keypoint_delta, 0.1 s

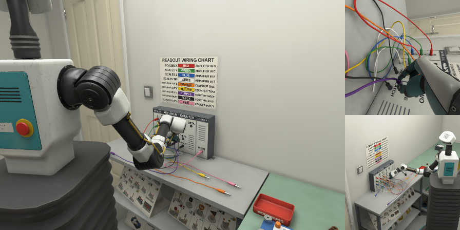R 15 492 1162, 42 73 54, -79 -1 62, 1, tips 13 36 125, 20 57 127, 6 45 63, -10 43 56, -22 41 51. Base. Camera 595, -1 28 96, 100 2 0

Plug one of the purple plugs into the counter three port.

R502502500495500502503500496t508518493i499481492m500500500r499500500l501499501 B500500500
